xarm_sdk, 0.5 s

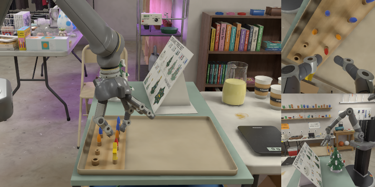R 472 -299 90, 7 -7 -99, 97 24 6, 26, tips 0 -26 176, 30 125 157, 0 24 179, -30 124 157. Base. Camera 193 -1164 555, 36 86 -36, 92 -38 2
arm.set_servo_cartesian([471.8, -299.1, 89.9, 176.8, 4.8, 103.6])
arm.set_gripper_position(147)
arm.move_thumb(0.0, -25.8, 176.1)
arm.move_index(30.3, 124.9, 156.7)
arm.move_middle(0.0, 23.8, 178.6)
arm.move_ring(-30.3, 124.2, 157.3)
base.move(0.0, 0.0, 0.0)

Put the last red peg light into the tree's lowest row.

arm.set_servo_cartesian([470.3, -303.3, 83.5, 176.8, 5.3, 103.6])
arm.set_gripper_position(149)
arm.move_thumb(0.0, -26.4, 176.1)
arm.move_index(30.3, 124.9, 157.0)
arm.move_middle(0.0, 24.3, 178.6)
arm.move_ring(-30.3, 123.6, 157.8)
